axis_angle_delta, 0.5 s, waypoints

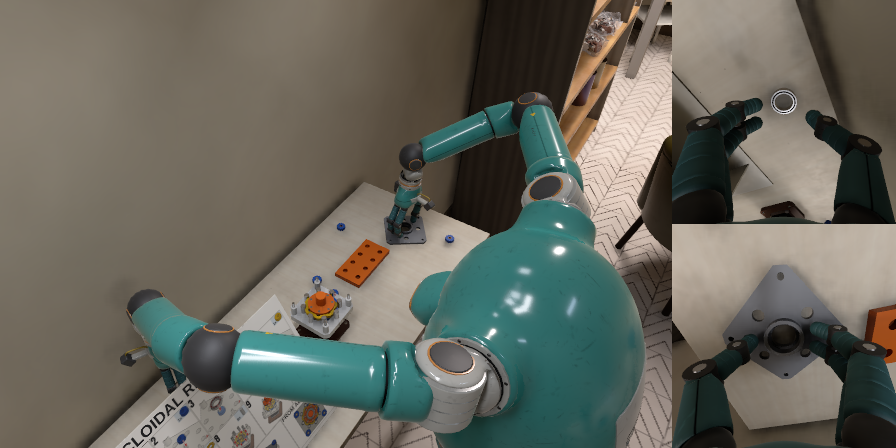R 418 -369 23, 1 2 -100, 15 99 2, 57, tips 0 -38 145, 12 37 147, -12 37 146. L 575 344 52, -1 0 -100, 86 -51 -1, 48, tips 0 33 145, 12 -31 147, -12 -32 146. Base. Camera -83 642 1082, 43 -59 -69, -82 -58 -2

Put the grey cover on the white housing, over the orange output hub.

right position: -0.1 -0.1 -0.2; rotation: 0.24 -0.94 -0.23 0.1; gripper: 4.7; thumb: 0.0 0.5 0.0; index: 0.0 -0.5 -0.1; middle: 0.0 -0.5 0.0
left position: 0.0 0.0 0.0; thumb: 0.0 0.0 0.0; index: 0.0 0.0 0.0; middle: 0.0 0.0 0.0
base: 0.0 0.0 0.0
